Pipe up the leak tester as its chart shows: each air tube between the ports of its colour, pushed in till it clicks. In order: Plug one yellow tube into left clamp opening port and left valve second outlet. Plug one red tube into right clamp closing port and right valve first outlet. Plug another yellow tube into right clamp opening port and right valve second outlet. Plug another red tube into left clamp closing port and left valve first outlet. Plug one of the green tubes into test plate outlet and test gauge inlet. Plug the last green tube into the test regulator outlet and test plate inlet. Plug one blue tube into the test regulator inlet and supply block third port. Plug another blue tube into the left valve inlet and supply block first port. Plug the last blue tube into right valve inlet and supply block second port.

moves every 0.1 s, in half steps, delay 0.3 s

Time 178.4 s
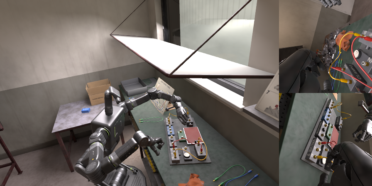C525 R509711463544588479534506594014t517527607i517567608m506544574r490540566l478539559e416689418 L565705522544579456530533589013t517473607i517433608m506456574r490460566l479461559e511683628

R473452464509558504500 L497478512495496515500
R466452466510556502500 L496488509498498510500
R466450470510552500500 L495494505499498504500
R467456474509542498500 L498496502
R471460475509534498500e477486501
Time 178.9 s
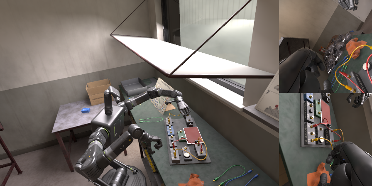C525 R502700453521592468574506567014t517527607i517567608m506544574r490540566l478539559e413683418 L565695524529582451514547587013t517473607i517433608m506456574r490460566l479461559e510681628

R474468480507526497500
R479474485504520499500
R485482493502512498500
R492490498
hold
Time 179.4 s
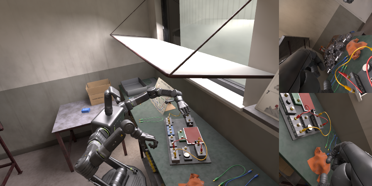C525 R494690446511595470593501538014t517527607i517567608m506544574r490540566l478539559e407680418 L565694524528583451513547587013t517473607i517433608m506456574r490460566l479461559e510682628

hold
hold
hold
B500500503
B500500512
B500500525
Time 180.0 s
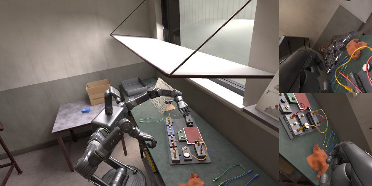C525 R493688445510595471594500533014t517527607i517567608m506544574r490540566l478539559e406680418 L565694524528583451513547587013t517473607i517433608m506456574r490460566l479461559e510681628

B500500539
B500500551
B500500562
B500500569
B501500574
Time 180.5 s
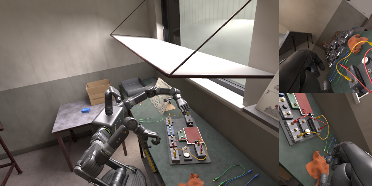C525 R504688455513595472590500543014t517527607i517567608m506544574r490540566l478539559e420680419 L567694541533583455503547588013t517473607i517433608m506456574r490460566l479461559e502681639

B501500578
B500500578
B500500575
B500500571
B500500564
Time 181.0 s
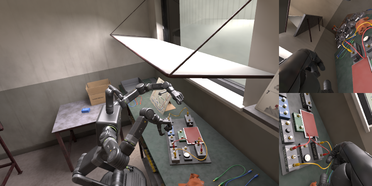C525 R527688486520595476576500565014t517527607i517567608m506544574r490540566l478539559e456680429 L565694586544583465480547586013t517473607i517433608m506456574r490460566l479461559e476681663

B500500553
R499498499 B500500543
B500500530
B500500516
hold
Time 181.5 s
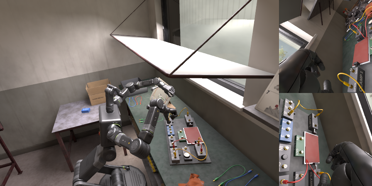C525 R539688515525595481560500580014t517527607i517567608m506544574r490540566l478539559e482679443 L554694620551583475462547579013t517473607i517433608m506456574r490460566l479461559e451681676

hold
hold
hold
hold
Le507510499
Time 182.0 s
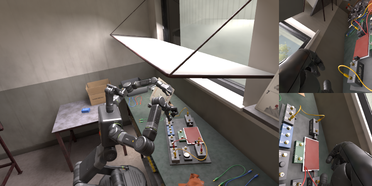C525 R540688518525595482558500582014t517527607i517567608m506544574r490540566l478539559e485680446 L552694624551583477459547578013t517473607i517433608m506456574r490460566l479461559e447681677

L497498500e507530502
Le514542501
Le517548498
Le517548495
Le516548494
Le520550490
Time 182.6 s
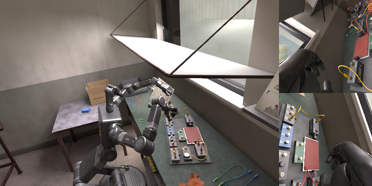C525 R540688518525595482558500582014t517527607i517567608m506544574r490540566l478539559e485680446 L552694624551583477459547578013t517473607i517433608m506456574r490460566l479461559e450688677

Le522552486
Le524550481
Le524548479
Le525548474
Le528548469
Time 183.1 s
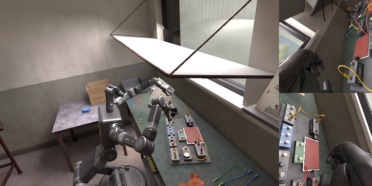C525 R540688518525595482558500582014t517527607i517567608m506544574r490540566l478539559e485680446 L552694624551583477459547578013t517473607i517433608m506456574r490460566l479461559e453698676

Le529546466
Le530544462
Le532542458
Le523528466
hold
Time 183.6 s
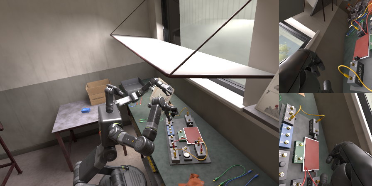C525 R540688518525595482558500582014t517527607i517567608m506544574r490540566l478539559e485680446 L552694624551583477459547578013t517473607i517433608m506456574r490460566l479461559e461712667

hold
hold
hold
hold
L487502512
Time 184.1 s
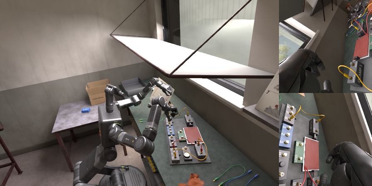C525 R540688518525595482558500582014t517527607i517567608m506544574r490540566l478539559e485679446 L552694624551583477459547578013t517473607i517433608m506456574r490460566l479461559e463716663

L473508524
L460516539
L449522551497498503500
L437528568487494509500
L427534580475488517500
L419538587466480525500
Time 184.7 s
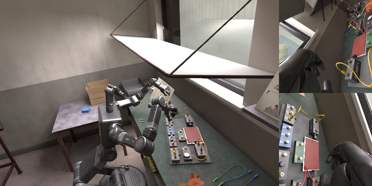C525 R540688518525595482558500582014t517527607i517567608m506544574r490540566l478539559e485679446 L546697631551583477459547578013t517473607i517433608m506456574r490460566l479461559e458720668

L416538589462474529500
L418538588463470531500
L421538585464468532500
L421538582467464532500
L421536582473462533500
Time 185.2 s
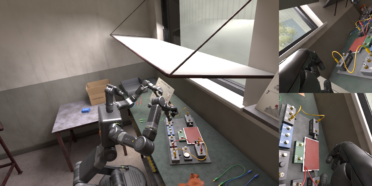C525 R540688518525595482558500582014t517527607i517567608m506544574r490540566l478539559e485679446 L526707651540583462437555554013t517473607i517433608m506456574r490460566l479461559e437731679

L417538584479460533500
L416538587483460535500
L415538588488462535500
L412540588497466535500
L412540588503472533500
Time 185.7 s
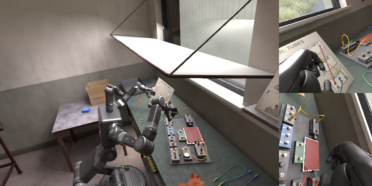C525 R540688518525595482558500582014t517527607i517567608m506544574r490540566l478539559e485679446 L508716670532583455413544520013t517473607i517433608m506456574r490460566l479461559e415734686

L414540586507478531500
L413540589508486530500
L413540589509494527500
L413542589509500524500
L415544588508504520500
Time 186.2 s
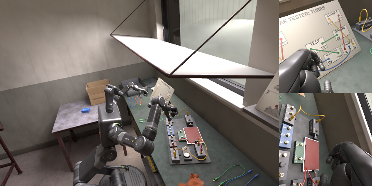C525 R540688518526595482558500582014t517527607i517567608m506544574r490540566l478539559e485679446 L484727695517591461402516494013t517473607i517433608m506456574r490460566l479461559e389726690

L424546580506506516500
L433546569502506511500
L448546553
L461544538503502503500
L476538521
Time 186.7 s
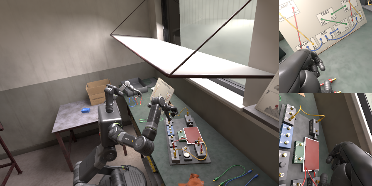C525 R540688519526595482558500582014t517527607i517567608m506544574r490540566l478539559e485679446 L464739715503594465400501496013t517473607i517433608m506456574r490460566l479461559e384724689

L487528509
L494516503
hold
hold
hold
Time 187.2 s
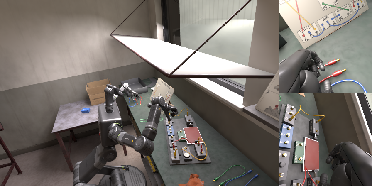C525 R540688519526595482558500582014t517527607i517567608m506544574r490540566l478539559e485679446 L458747721501594466400500497013t517473607i517433608m506456574r490460566l479461559e383728688

hold
L500496497
L502496496
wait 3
L503500489
L507504481
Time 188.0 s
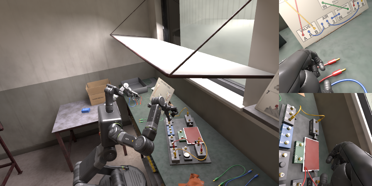C525 R540688519526595482558500582014t517527607i517567608m506544574r490540566l478539559e485679446 L459747721501594466400500497013t517473607i517433608m506456574r490460566l479461559e383728688

L507512475
L507516475500502500500
L507522478
L505526482
L503526489
L502522493
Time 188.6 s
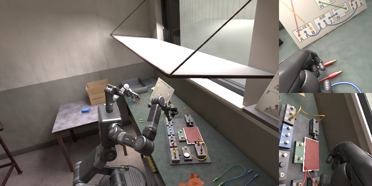C525 R540688519526595482558500582014t517527607i517567608m506544574r490540566l478539559e485679446 L460750717501594466400500498013t517473607i517433608m506456574r490460566l479461559e382732686

L502516496
L500512497
L496508498
L490508498
L490510498i500499501
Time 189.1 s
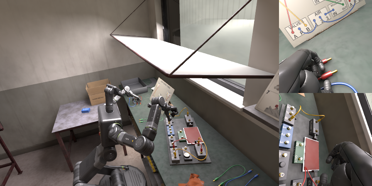C525 R540688519526595482558500582014t517527607i517567608m506544574r490540566l478539559e485679446 L461756715501594466400500498013t517473607i517433608m506456574r490460566l479461559e382735685

L492508500t500497500i500502501
L496506498t500496500i500505500
hold
L499506499t499497501i500505500
L499506499i500505500
